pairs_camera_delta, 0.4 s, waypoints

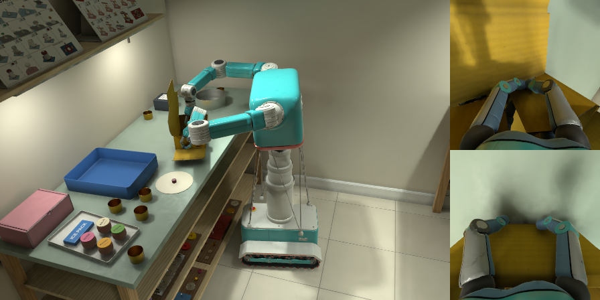R -186 -150 2299, 8 85 52, 70 32 -63, 59, tips 0 -42 123, 33 0 122, 0 31 122, -30 0 122. L -216 -20 2113, -38 76 53, -72 12 -68, 6, tips 0 9 123, 7 0 123, 0 -11 124, -8 0 122. Base. Camera 1084, -8 -85 -52

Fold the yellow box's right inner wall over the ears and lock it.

R: position x=+0 y=+3 z=+10 rotation rx=+0.2 ry=+0.2 rz=-0.1 grip=-25 thumb thumb_x=+0 thumb_y=+12 thumb_z=-2 index index_x=-13 index_y=+0 index_z=-3 middle middle_x=+0 middle_y=-15 middle_z=-4 ring ring_x=+15 ring_y=+0 ring_z=-4 | L: position x=-1 y=+12 z=+5 rotation rx=-0.7 ry=-1.0 rz=+1.8 grip=-6 thumb thumb_x=+0 thumb_y=-4 thumb_z=-2 index index_x=-5 index_y=+0 index_z=-3 middle middle_x=+0 middle_y=+9 middle_z=-4 ring ring_x=+5 ring_y=+0 ring_z=-3 | base forward=+0 left=+0 turn_left=+0.0
